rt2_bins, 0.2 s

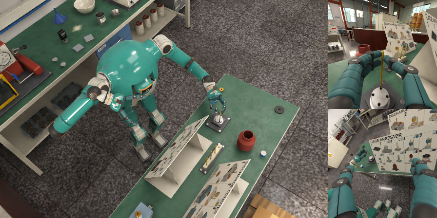R 379 -193 369, 66 56 -51, 41 -83 -38, 126, tips 0 -75 146, 12 74 147, -12 74 147. L 580 219 154, 88 -47 -1, -47 -88 -2, 2, tips 0 10 145, 12 -9 147, -12 -9 146. Base. Camera 1130 -560 1531, -47 33 -82, 66 75 -8

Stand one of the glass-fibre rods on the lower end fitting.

0 128 128 128 128 128 128 0 128 128 128 128 128 128 128 128 128 128 128 125 128 128 128 255 128 128 128 128 128 128 128 128 128 128 128 128
